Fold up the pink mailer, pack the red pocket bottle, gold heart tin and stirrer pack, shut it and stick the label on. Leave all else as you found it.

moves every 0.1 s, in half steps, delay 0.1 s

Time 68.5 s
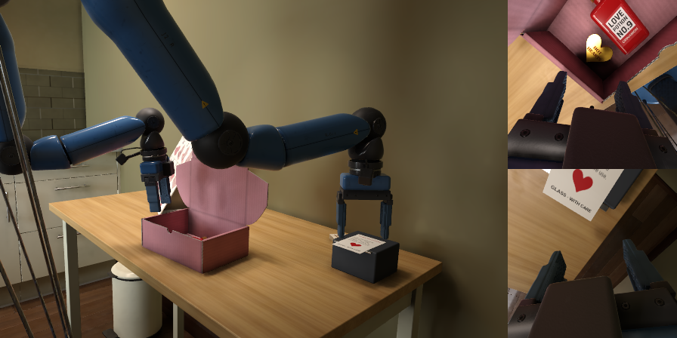C509 R563567446503600497600497493079e489514413 L440570507512599505495506400067e367530465

L461496510501416484500
L462496512500416483500
L462494512500420486500
L465494510501430487500
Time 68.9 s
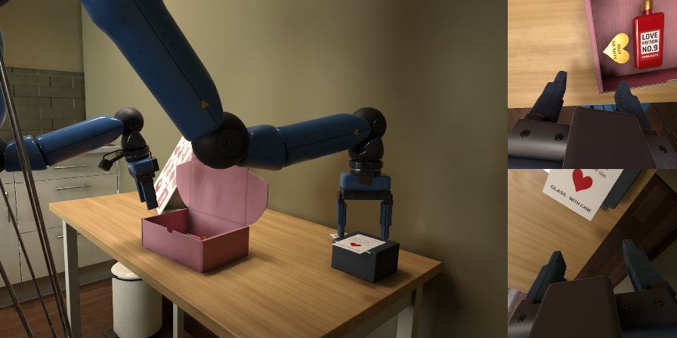C509 R563567446503600497600497493079e489514413 L431569509518597516556503417067e357530458

L477498506502456492500
hold
L500500500
hold
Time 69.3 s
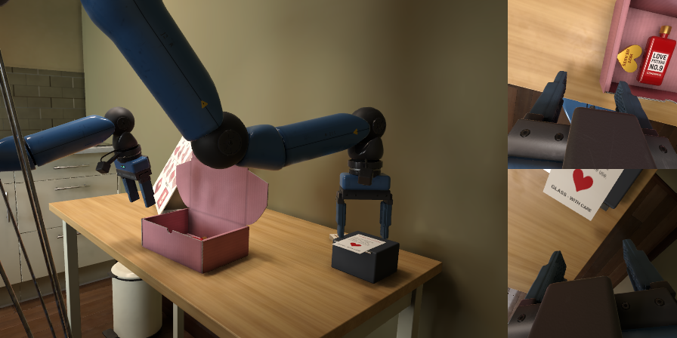C509 R562566446503600497600497493079e489514413 L427569510518596521576500435067e352530455

hold
B504500504
B510499510
B517498516
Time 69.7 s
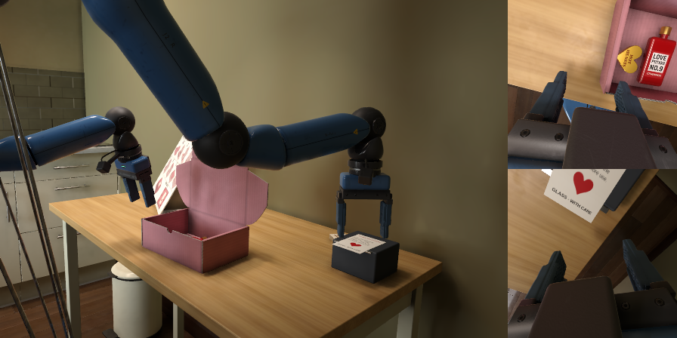C509 R563566448503600498600497493079e489514414 L427568511518596521576500435067e352530455

B522498522
B528498527
B532497531
B534497533
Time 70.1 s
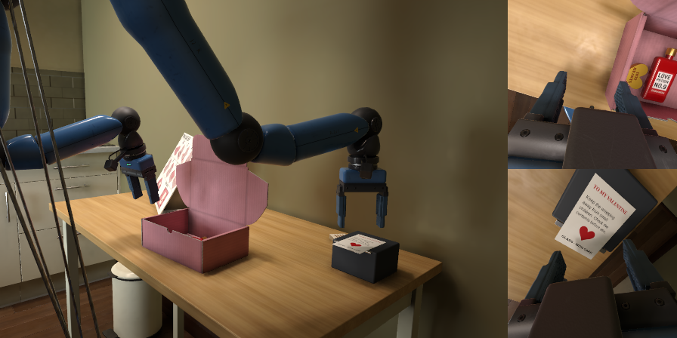C509 R567567468503600498600497501079e495515427 L428569521516596522580500441067e356530459

B534497534
B533498533
B531498532
B528498528
